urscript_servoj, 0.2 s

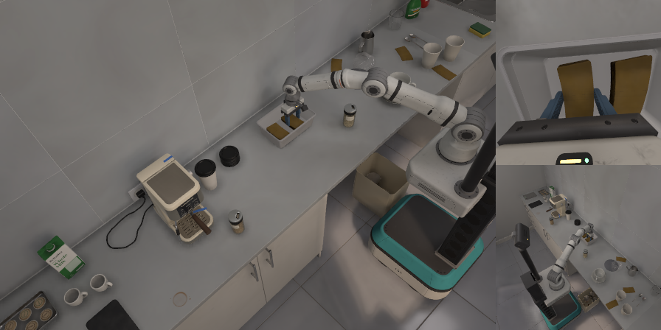R joints -26 66 47 0 68 -154, 723 320 33, 0 0 -100, 1 100 0, 58. Torso joints 543. Base. Camera -269 1291 1534, 50 -34 -80, -66 -74 -11
servoj([-0.4498, 1.1492, 0.8130, -0.0018, 1.1828, -2.6822])
rq_move(120)
set_torso([0.543])
set_base([0.000, 0.000, 0.0000])

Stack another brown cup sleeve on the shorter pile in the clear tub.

servoj([-0.4489, 1.1516, 0.8202, -0.0015, 1.1723, -2.6803])
rq_move(143)
set_base([0.000, 0.000, 0.0001])
